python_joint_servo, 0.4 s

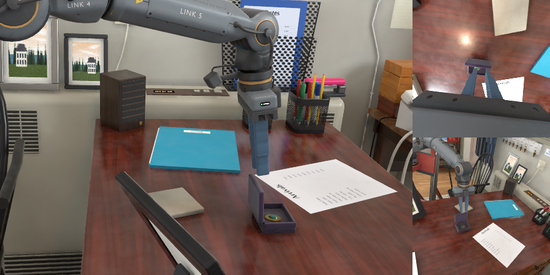R joints -64 57 46 -3 69 21, 446 746 896, 12 11 -99, -70 71 0, 24. Torso joints 535. Camera 874 -99 1300, -52 78 -35, 82 57 7
arm.servo_j([-1.122, 0.991, 0.798, -0.060, 1.199, 0.363])
arm.gripper.move(0.024)
torso.move(0.535)

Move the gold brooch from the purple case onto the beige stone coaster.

arm.servo_j([-1.108, 1.069, 0.661, -0.060, 1.268, 0.371])
arm.gripper.move(0.038)
